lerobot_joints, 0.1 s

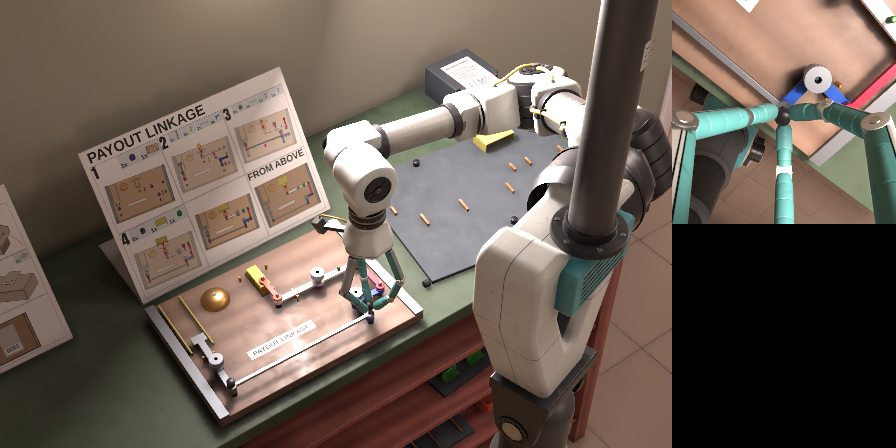R joints 57 41 -73 115 -115 95 -16, 382 -90 72, 0 0 -100, -9 -100 0, 10, tips 0 -13 199, 9 5 199, -9 5 199. Torso joints 470. Base. Camera -371 800 1395, 49 -53 -70, -76 -65 -4
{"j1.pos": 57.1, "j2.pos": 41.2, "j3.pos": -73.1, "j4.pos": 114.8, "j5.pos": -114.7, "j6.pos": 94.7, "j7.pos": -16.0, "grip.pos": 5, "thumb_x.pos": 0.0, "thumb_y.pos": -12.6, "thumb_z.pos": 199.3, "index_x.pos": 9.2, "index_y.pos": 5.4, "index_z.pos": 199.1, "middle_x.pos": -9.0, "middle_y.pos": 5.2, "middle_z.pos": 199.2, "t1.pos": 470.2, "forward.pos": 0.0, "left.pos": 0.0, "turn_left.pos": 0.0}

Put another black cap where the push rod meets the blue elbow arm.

{"j1.pos": 56.9, "j2.pos": 41.3, "j3.pos": -73.2, "j4.pos": 114.7, "j5.pos": -114.9, "j6.pos": 94.4, "j7.pos": -16.2, "grip.pos": 0, "thumb_x.pos": 0.0, "thumb_y.pos": -7.1, "thumb_z.pos": 197.7, "index_x.pos": 1.2, "index_y.pos": 0.2, "index_z.pos": 195.9, "middle_x.pos": -1.1, "middle_y.pos": 0.9, "middle_z.pos": 196.2, "t1.pos": 470.2, "forward.pos": -0.1, "left.pos": 0.0, "turn_left.pos": 0.0}
